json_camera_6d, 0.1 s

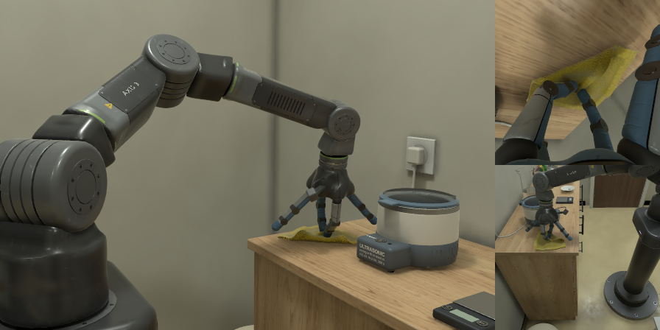R 173 142 1136, -5 94 35, -22 -35 91, 5, tips 0 -10 147, 115 0 129, 0 10 148, -115 0 129. Camera 1148, 0 -99 -16
{"arm": {"position": [0.173, 0.142, 1.136], "rotation": [-0.974, 0.033, -0.223, -0.220, -0.351, 0.910], "gripper": 0.005, "thumb": [0.000, -0.010, 0.147], "index": [0.115, 0.000, 0.129], "middle": [0.000, 0.010, 0.148], "ring": [-0.115, 0.000, 0.129]}}

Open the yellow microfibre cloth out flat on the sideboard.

{"arm": {"position": [0.174, 0.143, 1.132], "rotation": [-0.974, 0.038, -0.222, -0.215, -0.456, 0.864], "gripper": 0.000, "thumb": [0.000, -0.005, 0.147], "index": [0.114, 0.000, 0.130], "middle": [0.000, 0.004, 0.146], "ring": [-0.114, 0.000, 0.130]}}
